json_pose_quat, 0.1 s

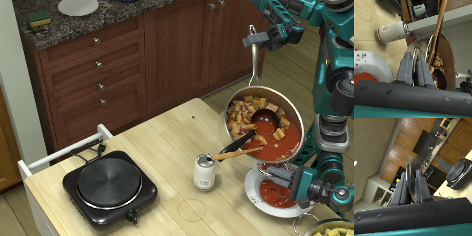R 362 97 382, 72 67 20, 54 -35 -77, 14. L 260 447 163, 90 -41 -12, -9 -46 88, 12. Camera 417 1428 1241, 9 -73 -67, -99 -15 2
{"right": {"position": [0.362, 0.097, 0.382], "rotation": [0.567, -0.633, 0.046, -0.525], "gripper": 0.014}, "left": {"position": [0.260, 0.447, 0.163], "rotation": [0.459, 0.708, 0.246, 0.478], "gripper": 0.012}}

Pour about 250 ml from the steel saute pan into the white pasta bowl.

{"right": {"position": [0.361, 0.099, 0.388], "rotation": [0.576, -0.625, 0.046, -0.525], "gripper": 0.000}, "left": {"position": [0.260, 0.442, 0.168], "rotation": [0.467, 0.703, 0.244, 0.477], "gripper": 0.000}}
